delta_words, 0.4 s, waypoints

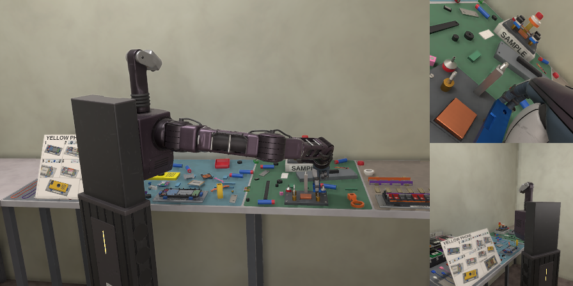R 355 607 1552, -1 100 0, 20 0 98, 67, tips 13 0 105, 20 80 106, 5 80 105, -8 35 47, -19 35 42. Base. Camera 669, -1 26 97, 100 5 0

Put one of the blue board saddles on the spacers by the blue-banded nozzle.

R down 20 close 15t501522500i499489501m500488499r500500500l500500500 B500500500
